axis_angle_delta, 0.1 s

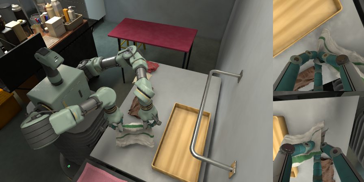R 416 -53 966, 14 -1 -99, -84 52 -13, 5, tips 0 -18 144, 3 -2 147, -10 2 146. L 561 27 965, 13 -1 -99, -5 -100 0, 4, tips 0 8 146, 8 -6 147, -11 -7 146. Base. Camera 735 -446 1769, -31 61 -73, 91 41 -4

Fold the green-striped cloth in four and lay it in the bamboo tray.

right position: 2.2 -0.5 0.6; rotation: -0.16 -0.32 0.93 9.6; gripper: 0.7; thumb: 0.0 0.5 -0.2; index: -1.7 -0.6 -1.1; middle: 1.5 -0.5 -0.8
left position: 1.0 1.4 0.7; rotation: -0.10 -0.34 0.94 9.1; gripper: 0.0; thumb: 0.0 -0.9 -0.5; index: -1.5 1.0 -1.0; middle: 1.2 0.7 -0.7
base: 0.0 0.0 0.0
